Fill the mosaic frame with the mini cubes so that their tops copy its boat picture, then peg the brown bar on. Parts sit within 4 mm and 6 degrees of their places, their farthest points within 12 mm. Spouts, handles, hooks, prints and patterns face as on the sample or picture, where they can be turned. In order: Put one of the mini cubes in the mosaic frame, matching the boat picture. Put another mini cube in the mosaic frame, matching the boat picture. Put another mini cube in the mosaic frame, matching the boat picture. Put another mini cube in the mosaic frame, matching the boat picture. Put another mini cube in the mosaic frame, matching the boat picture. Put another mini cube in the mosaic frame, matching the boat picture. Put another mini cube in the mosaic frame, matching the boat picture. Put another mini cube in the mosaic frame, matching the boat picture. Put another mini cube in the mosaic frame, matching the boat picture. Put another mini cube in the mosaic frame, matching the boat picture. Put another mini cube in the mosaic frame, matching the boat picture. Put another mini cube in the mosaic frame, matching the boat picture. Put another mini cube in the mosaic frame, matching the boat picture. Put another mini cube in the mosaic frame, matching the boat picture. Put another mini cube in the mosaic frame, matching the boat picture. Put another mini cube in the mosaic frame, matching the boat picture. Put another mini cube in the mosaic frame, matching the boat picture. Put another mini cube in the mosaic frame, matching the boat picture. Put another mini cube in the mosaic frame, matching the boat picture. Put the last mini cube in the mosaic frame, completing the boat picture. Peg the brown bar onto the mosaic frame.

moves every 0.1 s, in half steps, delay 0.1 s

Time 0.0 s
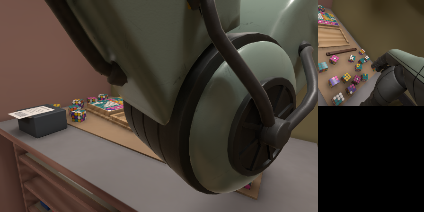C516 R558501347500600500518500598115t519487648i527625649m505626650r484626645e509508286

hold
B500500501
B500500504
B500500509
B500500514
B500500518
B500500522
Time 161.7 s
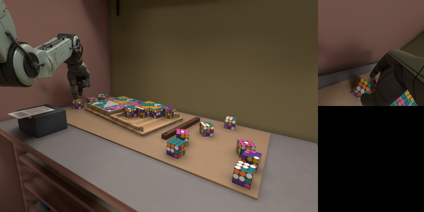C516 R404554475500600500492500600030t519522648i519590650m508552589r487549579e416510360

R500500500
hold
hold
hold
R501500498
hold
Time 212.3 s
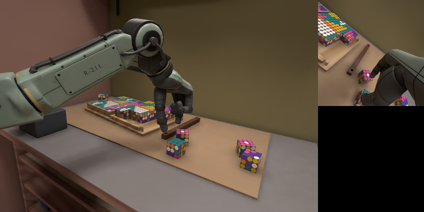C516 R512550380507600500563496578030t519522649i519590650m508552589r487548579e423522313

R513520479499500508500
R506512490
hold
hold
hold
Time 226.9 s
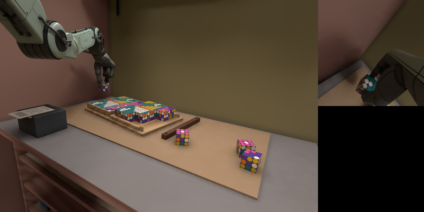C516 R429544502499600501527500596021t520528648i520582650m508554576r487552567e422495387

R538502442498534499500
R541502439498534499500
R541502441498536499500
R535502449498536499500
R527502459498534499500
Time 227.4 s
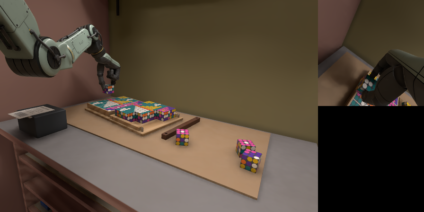C516 R439544486499600501557500582021t520528648i520582650m508554576r487552567e422506376

R517500472498526499500
R511502483498518499500
hold
hold
hold
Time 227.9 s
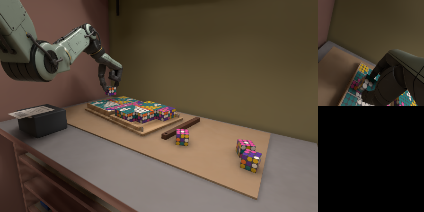C516 R442544481499600500570500571021t520528648i520582650m508554576r487552567e421508373

R500500500
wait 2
Re499490497
R500502500e500482496
Re500478496
Re498476493
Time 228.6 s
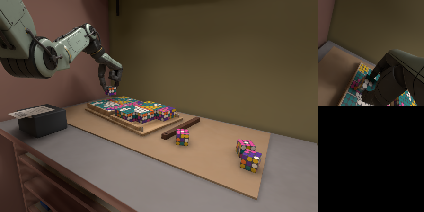C516 R442544481500600500570500571021t520528648i520582650m508554576r487552567e421506372

Re498470493
Re498468493
Re498466493
Re500464496
Rt500512498e500462496
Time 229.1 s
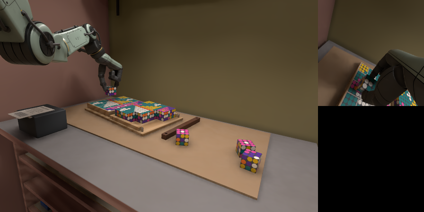C516 R442544481500600500570500571021t520528648i520582650m508554576r487552567e421498371

Re500462496
Re499462497
Re499462497
Re498460499
R500498500e500460500
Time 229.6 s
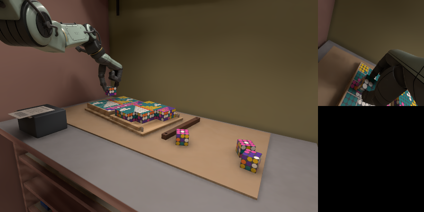C516 R442544481500600500570500571021t520528649i520582650m508554576r487552567e421487370

Re499466502
Re499472502
Re499476502
R500498500
Re500488500
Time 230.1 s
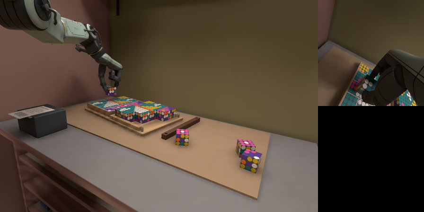C516 R443544481500600500570500571021t520528649i520582650m508554576r487552567e421478371

hold
R500496500
hold
hold
hold
R506500491500512500500
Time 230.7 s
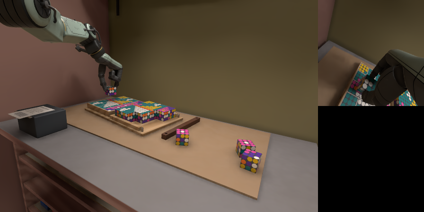C516 R443544481500600500570500571021t520528649i520582650m508554576r487552567e421477371

R512500481500522500500
R519498469501530498500
R526498461501534498500
R532500450498534499500
R539500444497534501500
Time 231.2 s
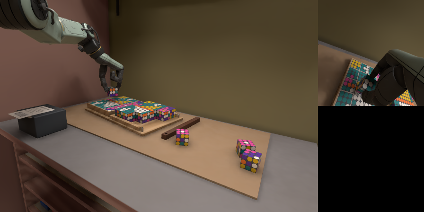C516 R446544475500600501584499555021t520528649i520582650m508554576r487552567e421478368

R540500443500536500500
R541500441498536499500
R538500442498536499500
R538500442498536499500
R540500443498534499500
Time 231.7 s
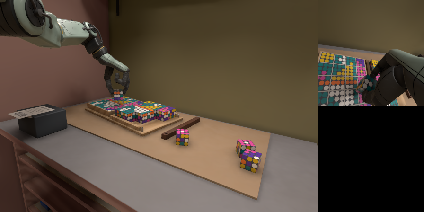C516 R457544459500600501597500524021t520528649i520582650m508554576r487552567e422483361

R540500443498534499500
R538500442498536499500
R538498442500536500500
R540500443500536500500
R540500443498534499500
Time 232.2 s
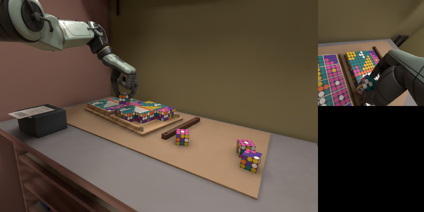C516 R468544443500600501600500490021t520528649i520582650m508554576r487552567e425485356

R540500443497534501500
R538500442497536501500
R538500442498536499500
R537500444498534499500
R532500452498534499500
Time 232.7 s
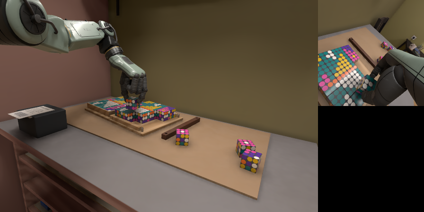C516 R478544427500600501591501458021t520528649i520582650m508554576r487552567e429487352

R525502463498534499500
R518508477500528500500
R510512487500518500500
R503510493498510499500
hold
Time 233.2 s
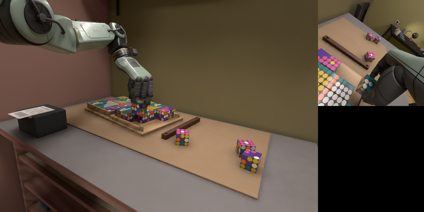C516 R484546418500600501576501435021t520528649i520582650m508554576r487552567e432486352

hold
R502510501499498502500
R501520503
R501522503501500503500
R501520503
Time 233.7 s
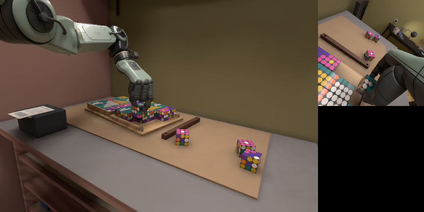C516 R485549417499600500575500434021t520528649i520582650m508554576r487552567e432486353

R501516503
R501514503
R501512503
R500514500
R500514500
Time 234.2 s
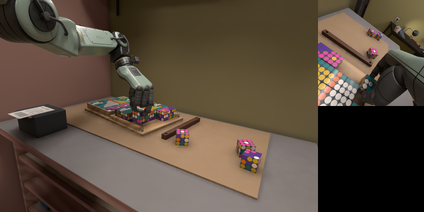C516 R485553418498600500575501434021t520528649i520582650m508554576r487552567e433485354

R500516500t501509498i501492498
R500516500t500503500i500497500
R500512500t500499500i500501500
R500508500
Rt500499500
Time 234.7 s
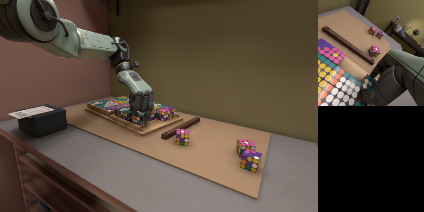C516 R485558418498600500575501434022t520527649i520584650m508554576r487552567e433485354

Rt500499500i500501500
R501500498502500501500t500497500i500503500
R503498497509500510500t500496500i500505500m500499504r500498504
R506494496518500520500m500499507r500497507
R507492492522500526500m500500507r500497508
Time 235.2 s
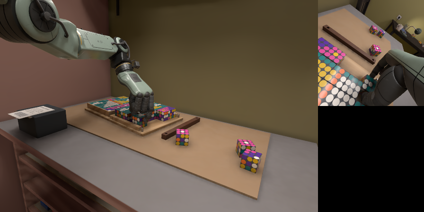C516 R485558418495600503575506434027t520524649i520587650m508554577r487551568e434486353

R506494491523500528500m500500507r500499507
R503494497526500527500m500500506r500500505
R498498499523500524500m500499505r500500503
R488498508513500516500r500500502
R481500516
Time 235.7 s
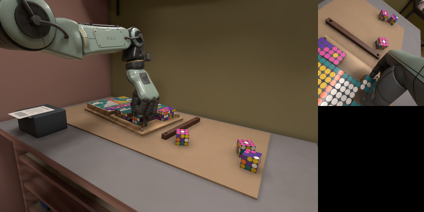C516 R485556418471593525570538439030t520522649i520589650m508552588r487548579e436489343

R482498519
R483500515
R487500512
R491500507
hold
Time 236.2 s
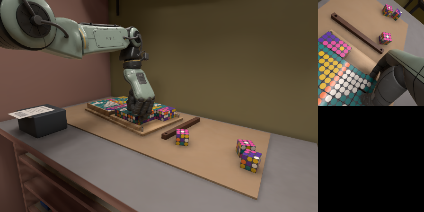C516 R480556422469591526569541440029t520522649i520590650m508552589r487548580e436488345

hold
hold
R501494498497500497500
R501486496493500491500
R500474500485500483500
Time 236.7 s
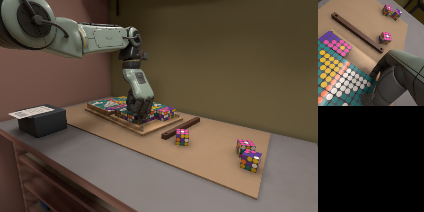C516 R480555422470592526569539439029t520522649i520590650m508552589r487548580e436488345

R499466502482498480500
R510468497487492484500
R523480485491484490500
R539490472495478491500
R553496463495474491500
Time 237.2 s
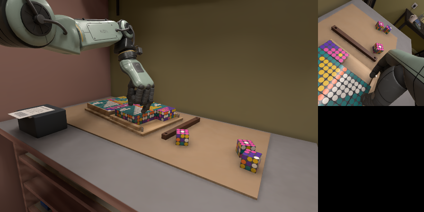C516 R483548420482598513577522440029t520522649i520590650m508552589r487548580e434488348

R565498455495474491500
R571500451495474490500
R574500450495474490500
R574502448495474490500
R575502446498474488500
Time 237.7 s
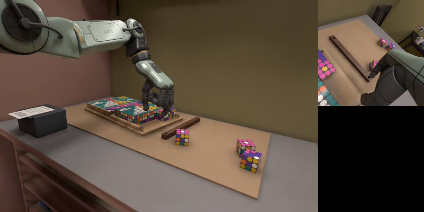C516 R501548408488599504591513461029t520522649i520590650m508552589r487548580e435491339

R574504448498472488500
R563516456498472488500
R548528465498474488500
R530528478500480489500
R518522488501488492500
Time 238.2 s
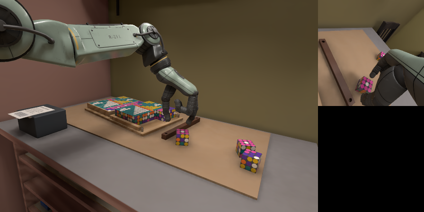C516 R519551394496600500599504486029t520522649i520590650m508552589r487548580e435493329

R509512495501494496500
R501504498501498498500
hold
R500500500
hold
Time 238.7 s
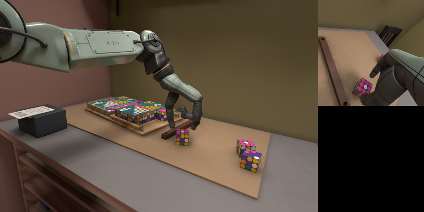C516 R522554393500600500600500492029t520522649i520590650m508552589r487548580e433493327

R500506500
R500514500
R500524500
R500528500t500502500i500499500
R500524500t500506500i500495500
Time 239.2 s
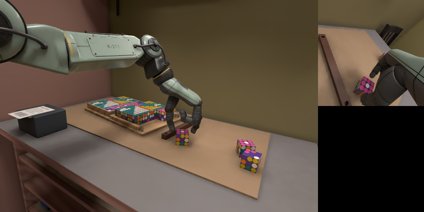C516 R522558393500600500600500492029t520522649i520590650m508552589r487548580e434493327

R500516500
R500508500t500505500i500495500
Rt500501500i500499500
Rt500504499i500496499r500500499
Rt500509498i501491498m500500497r500500496
Rt501512497i502488497m500500496
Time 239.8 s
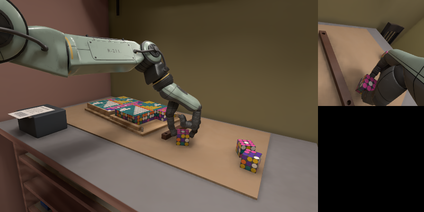C516 R522561393500600500600500492021t520529649i520584650m508552589r487549579e434493328

Rm500500496r500500496
Rt501512498i501488498m500500496r500500497
R500494500m500500496r500500497
R500484500m500500496r500501497
R500472500m500500496r500501497
